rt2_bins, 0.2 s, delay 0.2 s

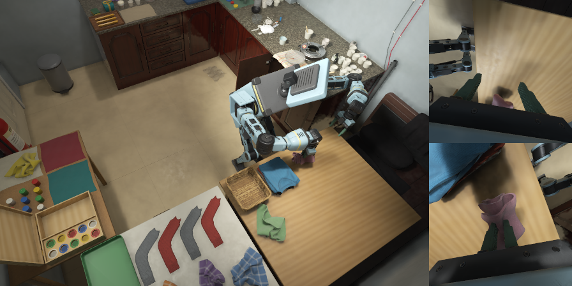R 478 2 855, -1 0 -100, -96 26 1, 15. L 430 283 908, 0 -34 -94, 100 0 0, 79. Base. Camera 1044 -974 2361, -49 27 -83, 45 89 3

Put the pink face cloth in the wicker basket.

0 127 121 143 128 128 132 235 128 128 128 128 128 128 71 128 128 128
